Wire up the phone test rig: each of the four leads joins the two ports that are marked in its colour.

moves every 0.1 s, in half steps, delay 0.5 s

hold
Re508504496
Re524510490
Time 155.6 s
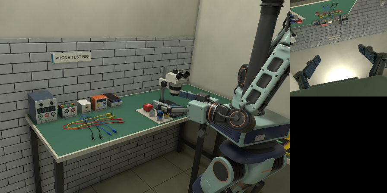C520 R534578459430507571429507430138e623498430

Re533516485
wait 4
B502503502
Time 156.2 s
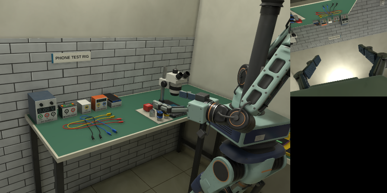C520 R534578459430507571429507430138e627500428

B504507504
B506512506
B508516508
B510520510
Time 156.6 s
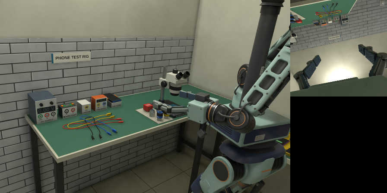C520 R534578459430507571429507430138e628500427

B512523512
B514526513
B515529515
B516532516
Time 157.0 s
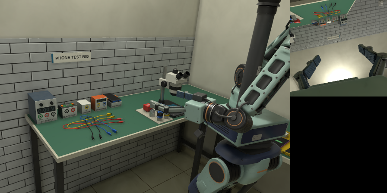C520 R529578457429507570430507428138e624500428

B517534517
B518536518
B519537519
B520538519
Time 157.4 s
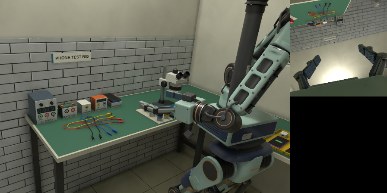C520 R518578454426507567433507426138e613500428

B520537519
B519537519
B518537519
B518537519
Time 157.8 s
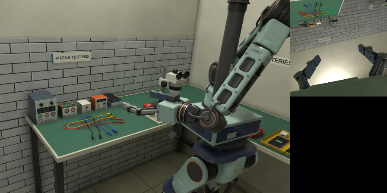C520 R502578448422507563438507422138e599500428

B518534517
B517532516
B515530515
B513526514
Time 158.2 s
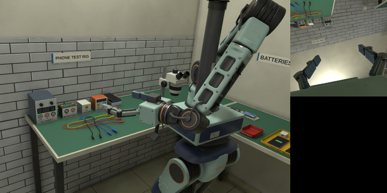C520 R486578442419507558442507419138e584500427

B512523513
B511520510
B509517508
B507513506
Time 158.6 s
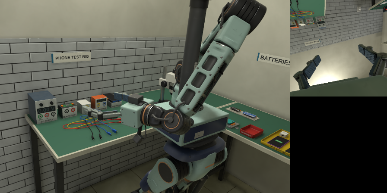C520 R472578435416507554446507416138e571500425

B504508505
B502504502
hold
hold
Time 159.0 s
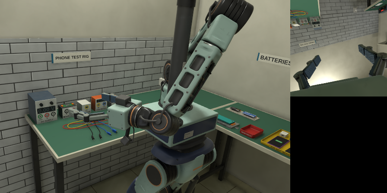C520 R464578431414507551449507414138e563500424

hold
R497502510489504505460e486496499
R495504521480510510460e473492500
R493506527475514514460
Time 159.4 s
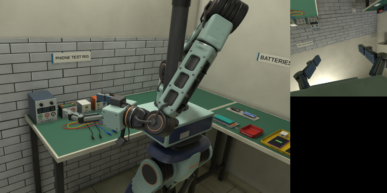C520 R462578429414507550450507414138e561500424

R495506528472514515460
R496506529471514516460
R496508529471516516460
R496508526473516517460
R497506528472516519460e507512490
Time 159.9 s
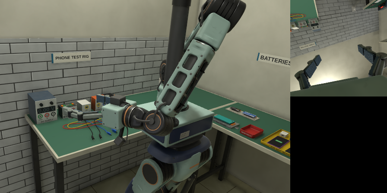C520 R461578432416507554446496416125e557499423

R498506530472516519460e511514491
R499506529474514518500
R497508528474516518500
R498508526475516521500
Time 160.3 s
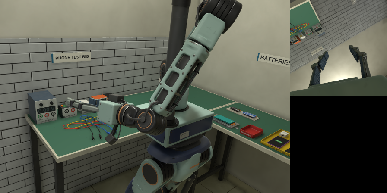C520 R460580439422510561439471426069e556500422

R500506527475516521500
R500506527475516521500
R501506526479516519500
R500506520483514517500e501512491
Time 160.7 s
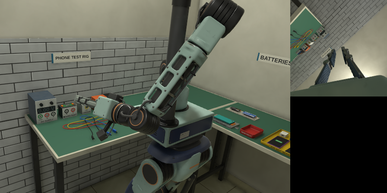C520 R460581445428512568437448442022e557502420

R500504517485510514500e509514491
R501504513487508511500e512512494
R503502507493504507500
hold
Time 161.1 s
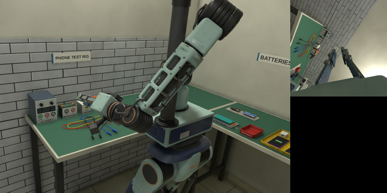C520 R459583451434514574442429462021e556504419

R500498500
hold
hold
hold
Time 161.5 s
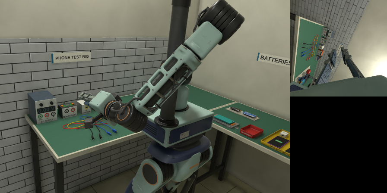C520 R460584454439516577447420474021e558507418

R510468490e487464525
R518434478e484434553
R523414475e486428567
R525408472e487434569
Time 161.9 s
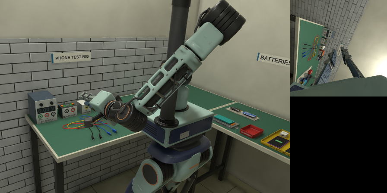C520 R460584454438516577447419474021e558506418

R522414474502502501500e486446561
R518428478e489462546
R513448482
R509464487
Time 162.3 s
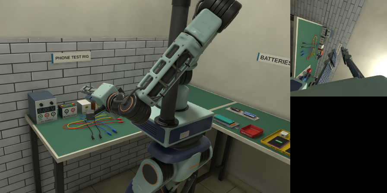C520 R463572451438516577447419474021e556495428

R505480494
hold
hold
hold
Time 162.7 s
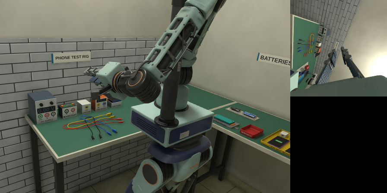C520 R467556446439516577447419475021e553485439

hold
R502504497501498498500
R509508491502496497500
R515514486501494496500
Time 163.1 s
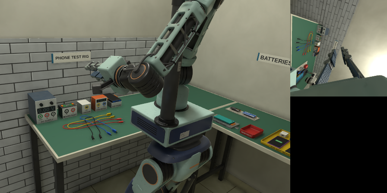C520 R468554445439515577447419474021e553484440

R520518482502492494500e500500503
R526524477503490492500e500498503
R532528473504486491500e503500502
R539532469505484489500e503498502
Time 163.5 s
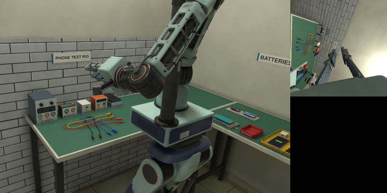C520 R468555444438515577447420473021e554484440

R548536468505482486500e503498502
R553538467505480486500e505498504
R561540467506478485500e505498506
R569542469507476483500e505498506
